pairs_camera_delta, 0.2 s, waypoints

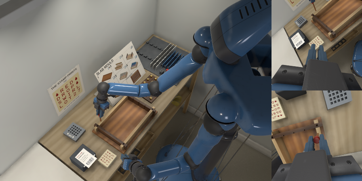R -232 154 1664, -18 75 63, -76 -51 40, 18. L -63 366 1412, -44 -14 89, 87 16 46, 10. Base. Camera 1580, 2 -62 -79

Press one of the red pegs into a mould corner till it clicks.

R: position x=-19 y=+20 z=-9 rotation rx=+0.4 ry=-2.8 rz=-2.9 grip=-18 | L: position x=+0 y=+0 z=+0 | base forward=+0 left=+0 turn_left=+0.0
